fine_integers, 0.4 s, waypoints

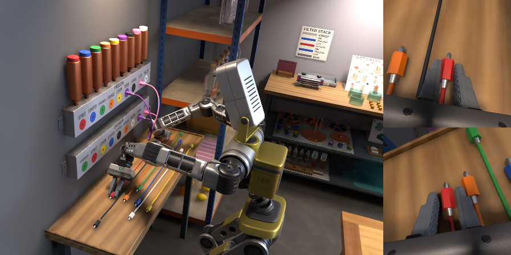R 558 -356 25, 6 -76 -65, -99 2 -12, 24. L 538 203 16, -5 75 -65, 100 7 1, 17. Base. Camera -162 1294 1038, 29 -84 -46, -92 -37 10
55778,-35562,2541,16730,-18069,8950,2439,53815,20254,1633,-16437,-17658,-7585,1731,0,0,0

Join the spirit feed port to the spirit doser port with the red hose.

56065,-35549,1691,16882,-17219,7759,2439,53833,20258,1533,-16437,-17641,-7574,31,-7,8,1
